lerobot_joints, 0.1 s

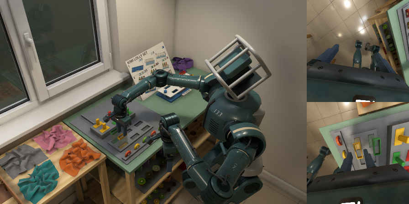R joints 92 19 -92 66 -88 89 1, 572 -109 121, 0 1 -100, 70 -71 -1, 34. L joints 105 54 -81 120 109 -104 69, 362 206 249, 0 0 -100, 0 -100 0, 110. Torso joints 369. Base. Camera 485 976 1136, -6 -80 -60, -100 7 0
{"right_j1.pos": 91.6, "right_j2.pos": 19.4, "right_j3.pos": -91.8, "right_j4.pos": 65.6, "right_j5.pos": -87.8, "right_j6.pos": 89.0, "right_j7.pos": 1.5, "right_grip.pos": 31, "left_j1.pos": 105.4, "left_j2.pos": 54.2, "left_j3.pos": -80.9, "left_j4.pos": 119.8, "left_j5.pos": 109.0, "left_j6.pos": -103.8, "left_j7.pos": 68.8, "left_grip.pos": 100, "t1.pos": 368.6, "forward.pos": 0.0, "left.pos": 0.0, "turn_left.pos": 0.0}

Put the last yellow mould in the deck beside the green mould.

{"right_j1.pos": 89.5, "right_j2.pos": 19.3, "right_j3.pos": -92.6, "right_j4.pos": 65.0, "right_j5.pos": -88.9, "right_j6.pos": 86.9, "right_j7.pos": 1.1, "right_grip.pos": 31, "left_j1.pos": 105.4, "left_j2.pos": 54.2, "left_j3.pos": -80.9, "left_j4.pos": 119.8, "left_j5.pos": 109.0, "left_j6.pos": -103.8, "left_j7.pos": 68.8, "left_grip.pos": 100, "t1.pos": 368.6, "forward.pos": 0.1, "left.pos": 0.1, "turn_left.pos": 0.0}
